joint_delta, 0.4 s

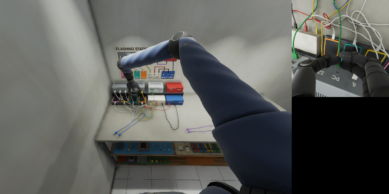R joints 103 6 -124 72 -71 10 65, 934 -35 133, 13 -21 -97, 2 98 -21, 0, tips 0 -12 158, 15 7 160, -15 9 160. Torso joints 755. Base. Camera 143 -16 760, 75 -11 -65, -15 -99 0

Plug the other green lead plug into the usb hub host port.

R502492490501501485486500t500503498i500498498m500497499 B500500500
